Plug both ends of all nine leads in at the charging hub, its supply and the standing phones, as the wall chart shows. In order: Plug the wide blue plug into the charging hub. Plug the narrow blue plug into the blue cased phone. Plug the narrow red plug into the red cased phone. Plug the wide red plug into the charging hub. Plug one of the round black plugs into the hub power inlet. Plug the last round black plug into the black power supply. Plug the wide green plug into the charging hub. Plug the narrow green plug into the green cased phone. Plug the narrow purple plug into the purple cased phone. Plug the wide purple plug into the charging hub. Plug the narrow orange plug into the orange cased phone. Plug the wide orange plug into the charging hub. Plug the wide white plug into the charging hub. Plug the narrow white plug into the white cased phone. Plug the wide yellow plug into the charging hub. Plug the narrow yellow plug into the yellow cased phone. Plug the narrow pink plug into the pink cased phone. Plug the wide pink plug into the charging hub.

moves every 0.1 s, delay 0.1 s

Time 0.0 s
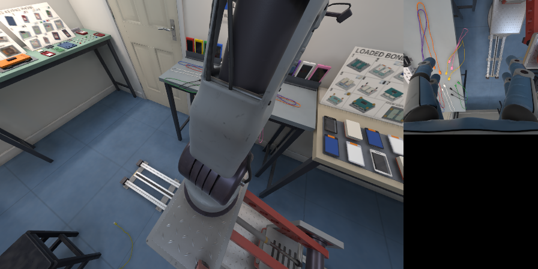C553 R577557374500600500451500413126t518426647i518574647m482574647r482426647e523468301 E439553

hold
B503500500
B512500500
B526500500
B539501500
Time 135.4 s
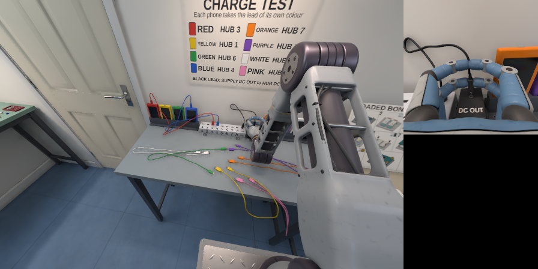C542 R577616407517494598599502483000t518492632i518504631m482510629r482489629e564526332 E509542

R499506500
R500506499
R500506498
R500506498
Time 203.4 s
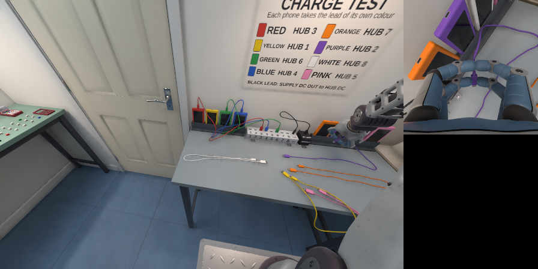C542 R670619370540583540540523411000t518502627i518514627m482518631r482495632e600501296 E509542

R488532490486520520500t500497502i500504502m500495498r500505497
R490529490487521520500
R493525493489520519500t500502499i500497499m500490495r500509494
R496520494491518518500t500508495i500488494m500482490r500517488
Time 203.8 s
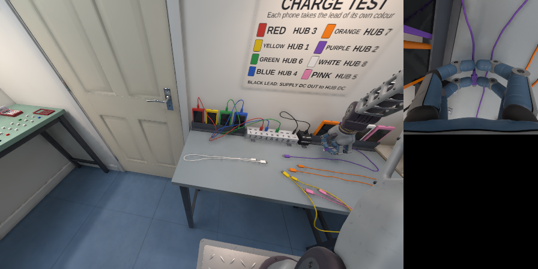C542 R665632365522597514508512401001t518500629i518517629m482518632r482495632e604510303 E509542

R498514496493514515500t500512490i500481488m500475484r500523481
R499509497495510511500t500510492i500484490r500523482
R500505499497506506500t500506495i500490495m500481489r500518487
Rt500501499i500497499m500487493r500512492
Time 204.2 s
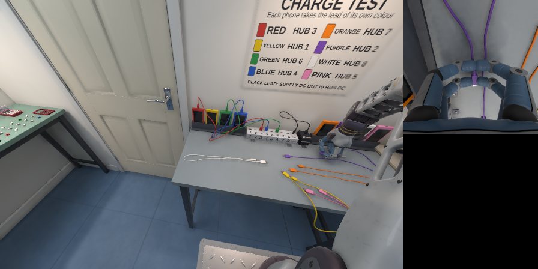C542 R663638363502600501485501401000t518503627i518513627m482518632r482495631e610520307 E509542

Rt500497502i500504502m500493497r500506497
Rt500496502i500505502m500495497r500505497
hold
Rt500502498i500497498m500489494r500510493
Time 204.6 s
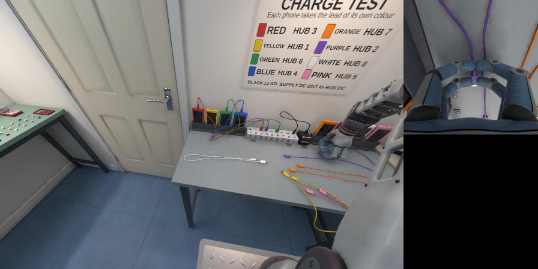C542 R663639363500600500483500401000t518500629i518516629m482518632r482495632e611521307 E509542

R500502500t500508494i500487493m500481489r500517487
R500504500t500512491i500481489m500475484r500523482
R500506500i500485492m500476485r500522483
R500506500t500505497i500492497m500481490r500517488
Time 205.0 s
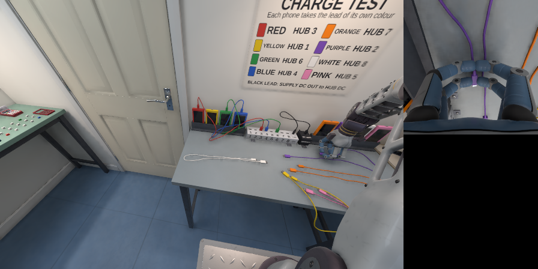C542 R663640363500600500483500401000t518502627i518513627m482518632r482496631e611521307 E509542

R500507500t500501500i500499500m500487494r500511493
R500507500t500496502i500505502m500494497r500505497
R500500500i500506502
Rm500495498r500505497
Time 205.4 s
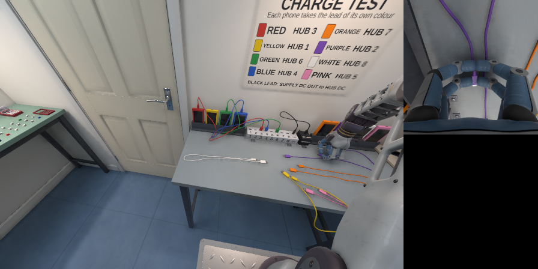C542 R663642363500600500483500401000t518501628i518515628m482518631r482495632e612523308 E509542

Ri500502501
Rt500501500i500500501
Ri500499500
Ri500498500
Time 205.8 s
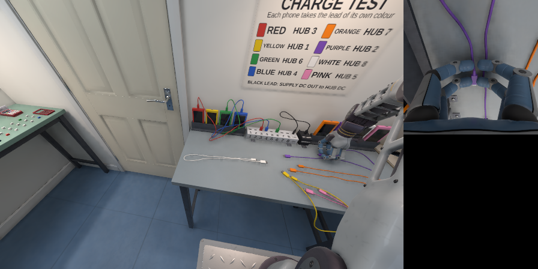C542 R663642363500600500483500401004t518499629i518519629m482518631r482495632e612522308 E509542

Rt500501500
Rt500497501i500500501m500497498r500502498
Rt500485503i500507501m500504499r500489499
Rt500473503i500513502m500511500r500478500
Rt500473501i500513501m500513501r500475500
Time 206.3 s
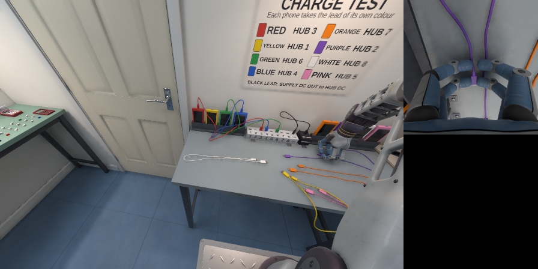C542 R663642363500600500483500401012t518492631i518520630m482519630r482491631e612522308 E509542

Rm500510500
hold
Rt500498499
Rm500501500
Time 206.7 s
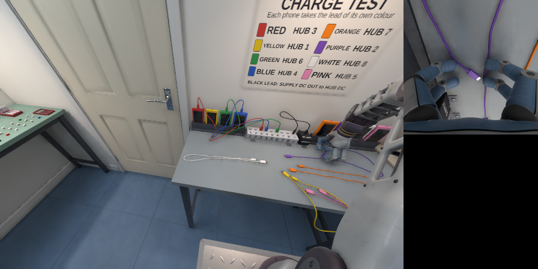C542 R663642363500600500483500401046t518469631i518531631m482530630r482469631e612522308 E509542

R500499500
R500498500
R500494500
R500490500
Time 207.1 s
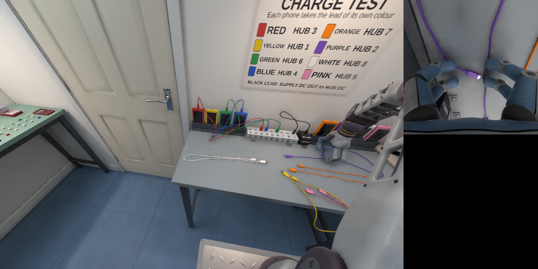C542 R663641363500600500483500401046t518469631i518531631m482531630r482469631e612522308 E509542

R500488500
R500491500
R500492500
R500491500
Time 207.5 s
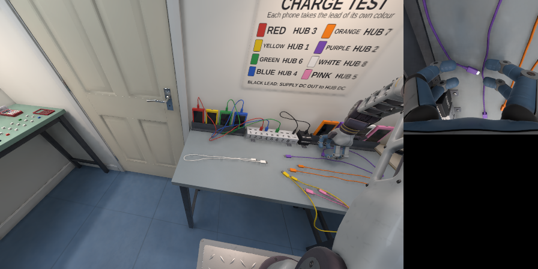C542 R663637363500600500483500401046t518469631i518531631m482531630r482469631e611520307 E509542

R500490500
R500492500
R500495500
hold
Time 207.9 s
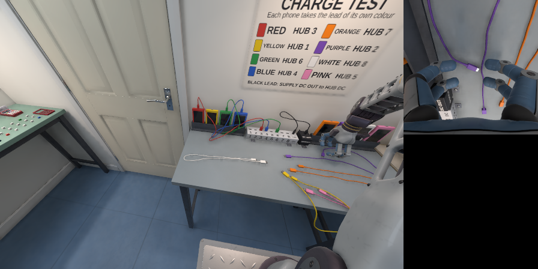C542 R663634363500600500483500401046t518469631i518531631m482531630r482469631e610518306 E509542

hold
hold
R500500500500498500500
R500500501500495500500
R500500501500491500500
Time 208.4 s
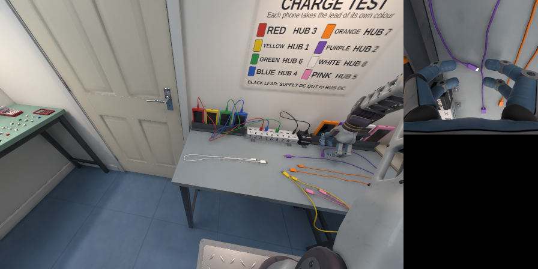C542 R663633363500600500486500401046t518469631i518531631m482531630r482469631e610518306 E509542

R501500502500487499500
R501500502501483499500
R501499503501481499500
R501499503500478499500
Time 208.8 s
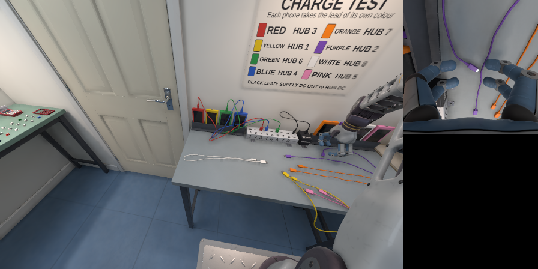C542 R663633364501600501504501400046t518469631i518531631m482531630r482469631e610518306 E509542

R501500503500477498500
R502500503501476498500
R502499503501477498500
R502500503500478499500
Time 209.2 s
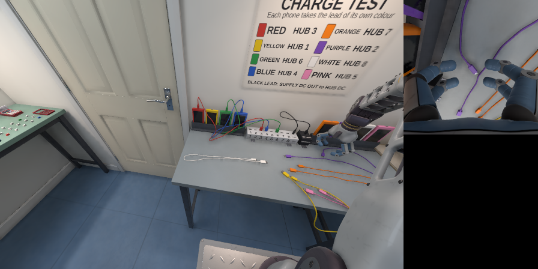C542 R664633365503600502536501407046t518469631i518531631m482531630r482469631e609518306 E509542

R501500503500479499500
R501500502501481499500
R501499502501484499500
R501500501500489499500
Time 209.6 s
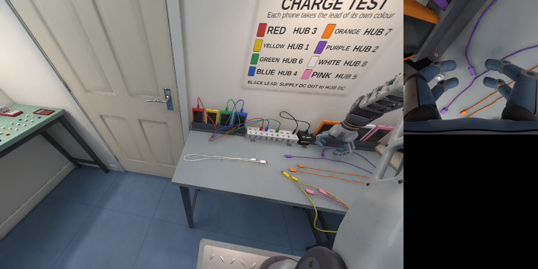C542 R664633366504600504561501421046t518469631i518531631m482531630r482469631e609518306 E509542

R500501501500493499500
hold
R500500501500499500500
hold
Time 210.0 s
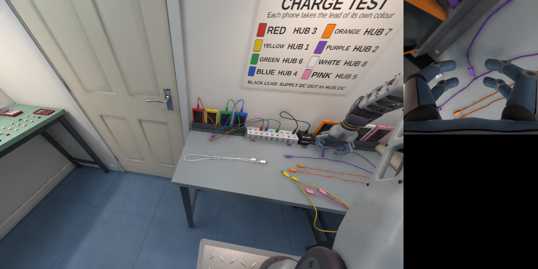C542 R665633367505600504568500426046t518469631i518531631m482531630r482469631e609518306 E509542

R500500500
hold
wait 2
R500506500t500505500i500496500m500497500r500504500
R501512500t500507500i500495500m500495500r500505500
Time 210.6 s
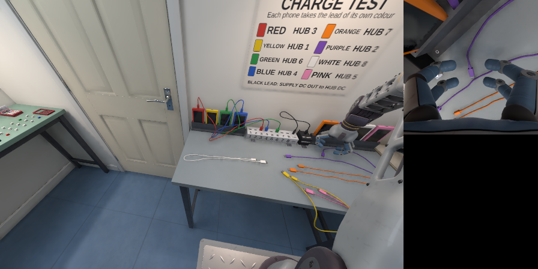C542 R665633367504600504568500426046t518469631i518531631m482531630r482469631e609518306 E509542

R501516500i500495500r500505500
R501515500i500495500m500495500r500505500
R501515501t500502500i500495500m500495500r500505500
R501513501i500495500m500495500r500505500
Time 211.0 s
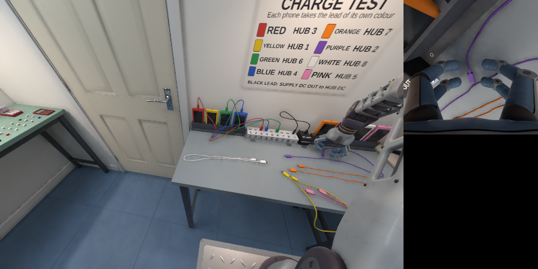C542 R665639367504600504568500426034t518476631i518525631m482525630r482475631e611521308 E509542

R500511500t500502500i500495500m500495500r500505500
R500509500t500502500i500495500m500495500r500505500
R500506500t500503500i500495500m500495500r500505500
R500504500t500503500i500495500m500495500r500505500
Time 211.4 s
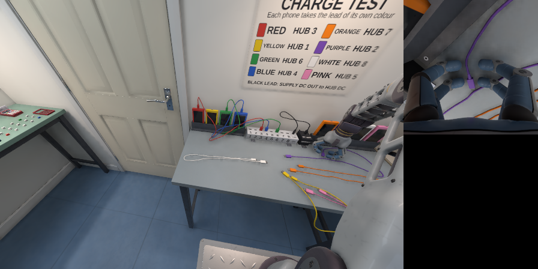C542 R665643367504600504568500426026t518478631i518520631m482519630r482481630e612524309 E509542

Rt500504500i500495500m500496501r500505501
Rt500504500i500495500m500496501r500504501
Rt500504500i500495500m500496501r500504501
Rt500504500i500495500m500496501r500504501
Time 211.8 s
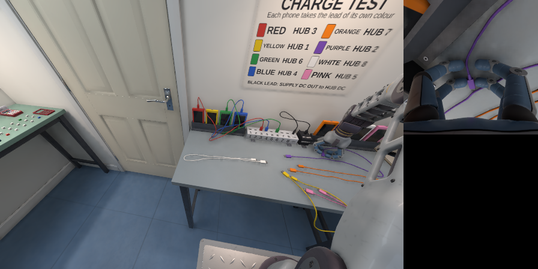C542 R665643367504600504568500426016t518482631i518514631m482514630r482486630e612524309 E509542

Rt500504500i500495500m500496501r500504501
Rt500504500i500495500m500501501r500499501
Rt500504500i500495500
Rt500505499i500495499
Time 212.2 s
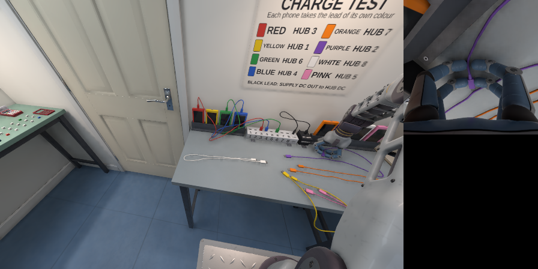C542 R665643367504600504568500426005t518487631i518508631m482513630r482487630e612524309 E509542

Rt500505500i500494500
Rt500504500i500495500
Rt500505500i500494500
Rt500501499i500498499m500500501r500500501
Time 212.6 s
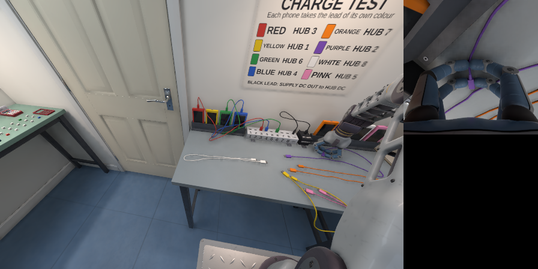C542 R665643367504600504568500426000t518490632i518505632m482513630r482487630e612524309 E509542

Rt500507495i500489492m500491496r500509496
Rt500512490i500481485m500483490r500517490
Rt500516488i500477481m500479486r500521486
Ri500477482m500480488r500520487
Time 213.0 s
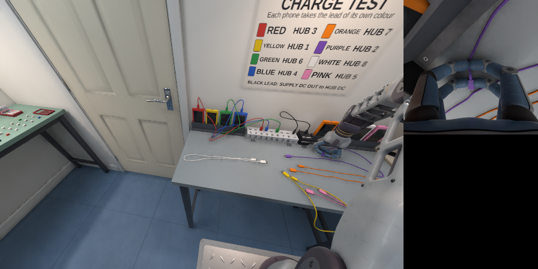C542 R665643367504600504568500426000t518491631i518505631m482511629r482488629e612524309 E509542

Rm500481489r500520488
Rm500482489
hold
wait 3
R501490499501500498500
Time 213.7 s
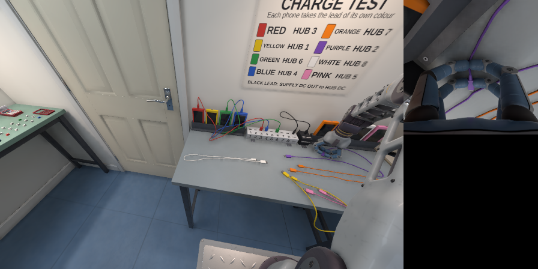C542 R665643367504600504568500426000t518491631i518505631m482511628r482488629e612524309 E509542

R501476497503499495500
R503461496508497487500
R505455495513495480500
R507450495517493477500
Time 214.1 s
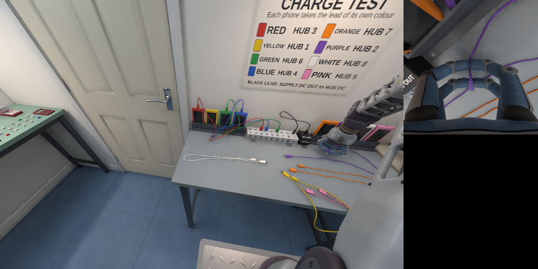C542 R666633366516598512569497428000t518491631i518505631m482511628r482488629e608516305 E509542

R509450496519492478500
R512451499520492480500
R515453502521492481500
R517458505521492483500
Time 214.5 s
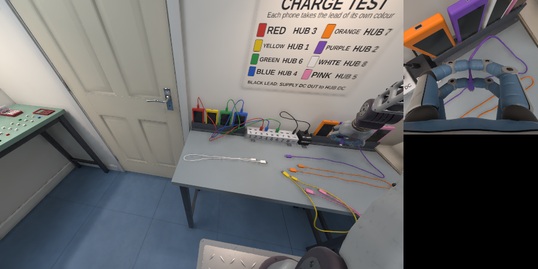C542 R671613366540583539575494435000t518491631i518504631m482511628r482488629e599498293 E509542

R516463508521492486500
R516467512522490489500
R519469515524489489500
R521474519525486489500m500481489
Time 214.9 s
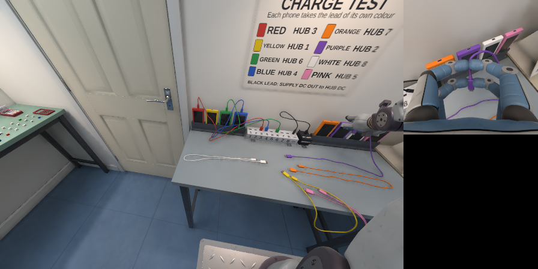C542 R678597370547558566582498443000t518491631i518504631m482511628r482488629e598493285 E509542

R521479522526485490500
R520486523526483492500
R518493523526481493500r500521487
R515500521524480494500
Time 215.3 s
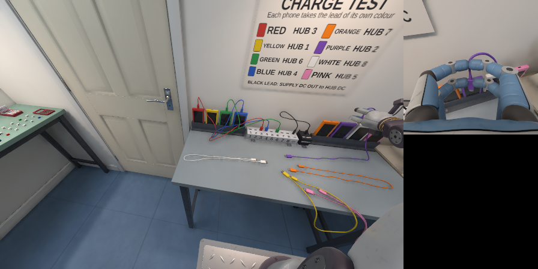C542 R685588380536525590593504462000t518491631i518504631m482510629r482488629e610501285 E509542

R511505517522481495500
R507507512518483496500m500481488
R504508508513487497500
R502506504508492498500
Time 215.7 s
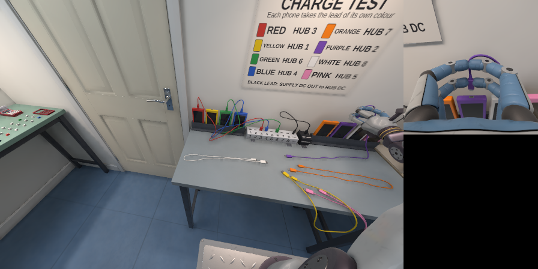C542 R688588387512497599599505488000t518491631i518504631m482510629r482488630e625519289 E509542

R501505502504496499500
R501504501
R501504501
R500503500
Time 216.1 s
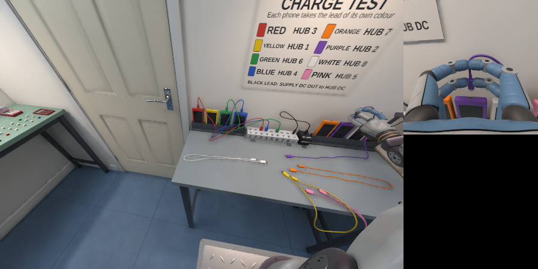C542 R688590387507492599600504494000t518491631i518504631m482510629r482488630e629527291 E509542

R500502500
hold
hold
R500500500
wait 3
R499501500
R498503500500499500500
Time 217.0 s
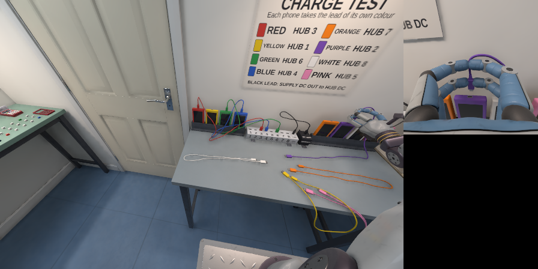C542 R688591387507492599600504493000t518491631i518504631m482510629r482488630e630527291 E509542

R498505500499499499500
R498506500499499499500
R498506500499499499500
R499506500499499500500
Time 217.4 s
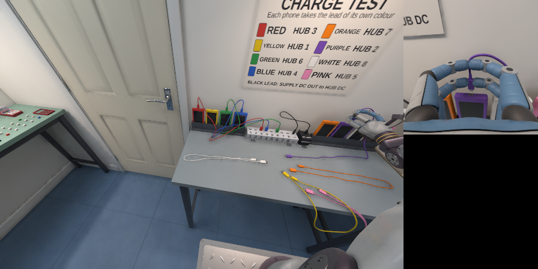C542 R688592387506493600600503494000t518491631i518504631m482510629r482488630e630528291 E509542

R500506500
R500506500
R499507500
R499507500
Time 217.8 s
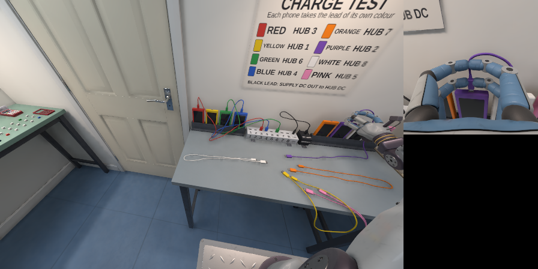C542 R687595387505494600600503495000t518491631i518504631m482510629r482488630e630529291 E509542

R500508500
R500510500
R500511500
R500513500
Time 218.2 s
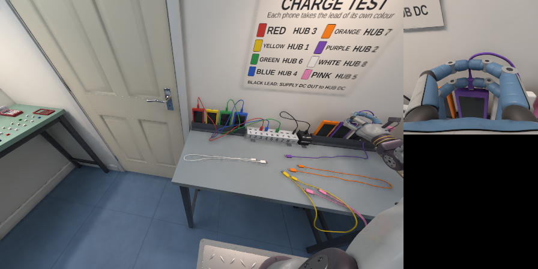C542 R687596387505493600600503495000t518491631i518504631m482510629r482488630e631530292 E509542

R500512500
R499514500
R499516500
R500500500
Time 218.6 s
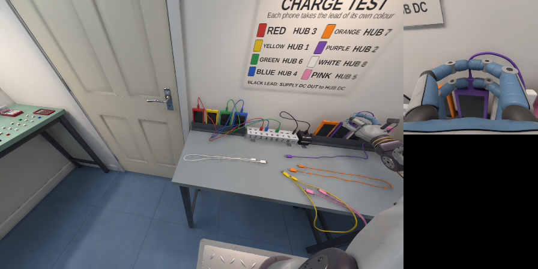C542 R688597388505493600600503495000t518491631i518504631m482510629r482488630e632532292 E509542

hold
hold
hold
R500501500
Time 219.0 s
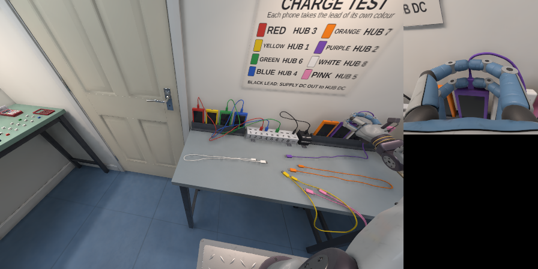C542 R687597387505494600600503495000t518491631i518504631m482510629r482488630e631531292 E509542

hold
Rt501514490i500480485m500483490r500518488
R500500499t500502495i500496494m500496496r500506495
Rt500486499i500517499m500513501r500488500
R500499498t500479500i500527500m500520502r500481501
R500499496t500477502i500529501m500522502r500479501
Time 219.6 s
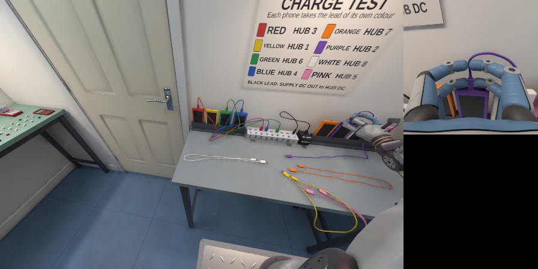C542 R687597387505494600600503495008t518485630i518509629m482515628r482484629e631531291 E509542

R499498490t500488501i500517501m500514501r500487501
R497499486499501501500i500506500m500505500r500495500
R494498483497503504500
R490499485493507508500t500501500r500501500
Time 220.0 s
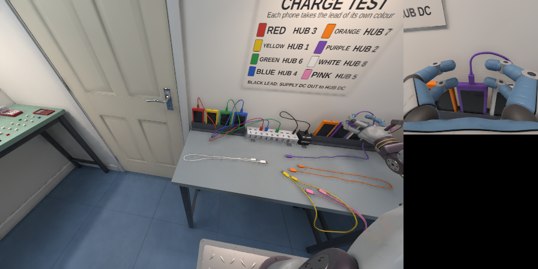C542 R687596383506495600600504494047t518468631i518531630m482532630r482468630e631529290 E509542

R486501490487512513500t500501499
R480504496482516517500
R473508499480517518500
R467512499479517518500
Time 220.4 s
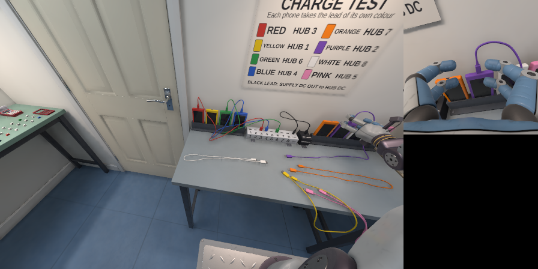C542 R681598379522516596595520475046t518469631i518531630m482531630r482469630e622515288 E509542

R462516499479517519500
R457517497479517519500
R453520495479516519500
R451522493479516519500
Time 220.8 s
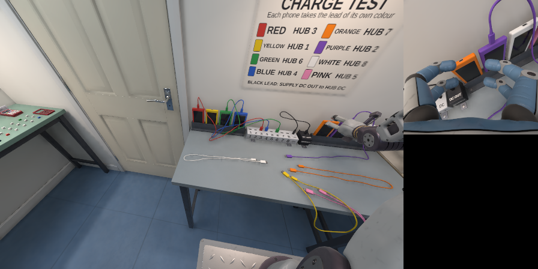C542 R665606378535549580579532447046t518469630i518531630m482531630r482469630e605500290 E509542

R451524490479516519500
R451524488480516519500
R454523485480517519500
R458523485480518519500
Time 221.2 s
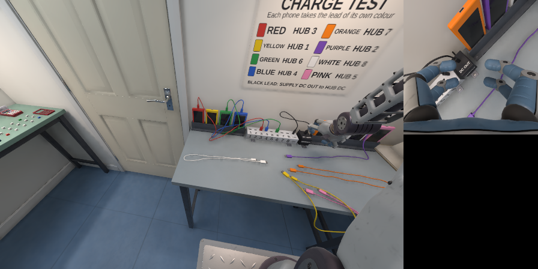C542 R645616372533577555555531423046t518469630i518531630m482531630r482469630e591493292 E509542

R462523484480519518500
R467523484481519519500
R474521485482519519500
R481518488484519518500
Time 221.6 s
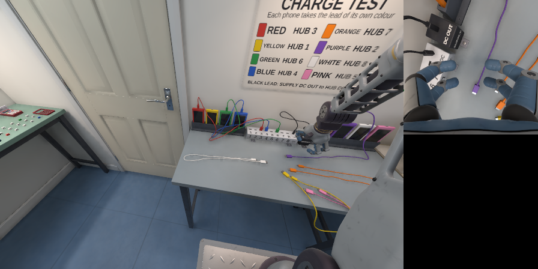C542 R630625365521595524525519405046t518469630i518531630m482531630r482469630e585493297 E509542

R489516491486518516500
R495513494489516513500
R498510496492512510500
R499506498495507507500
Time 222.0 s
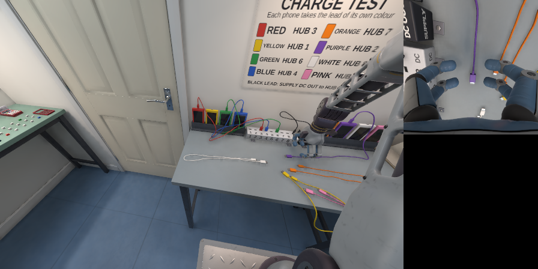C542 R625631361504600504499504400046t518469630i518531630m482531630r482469630e588499303 E509542

R501504499
R501504500499501501500
hold
hold
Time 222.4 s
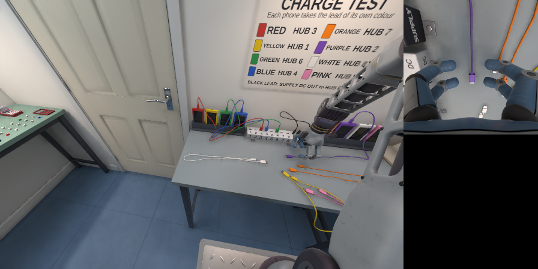C542 R625633360500600500495500400046t518469630i518531630m482531630r482469630e590502305 E509542

R500500500
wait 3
R499505499t500502500i500497500m500497500r500503500
R498510499t500504500i500495500m500495500r500505500
R498513499500501500500t500504500
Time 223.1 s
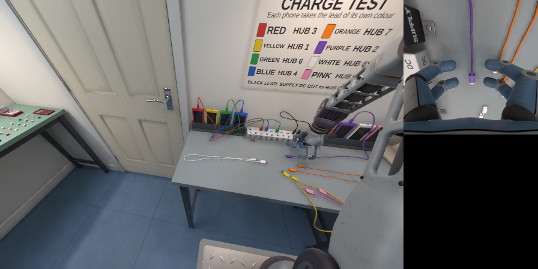C542 R625634360500600500495500400046t518469630i518531630m482531630r482469630e591503305 E509542

R498512499t500505500i500495500m500495500r500505500
R498512499500501500500t500504500i500495500m500495500r500505500
R498511499i500495500m500495500r500505500
R499510500t500502500i500495500m500495500r500505500
